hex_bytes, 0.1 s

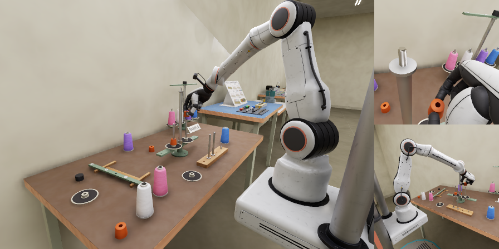R 0 239 1067, -39 91 -14, -33 0 95, 13, tips 25 42 155, 25 87 157, 9 64 89, -15 61 79, -31 59 72. Base. Camera 458, 1 27 96, 100 -3 0

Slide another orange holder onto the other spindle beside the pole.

7E97F78347F78087FCFFF800800800800800800800800800800800800800800800800800800
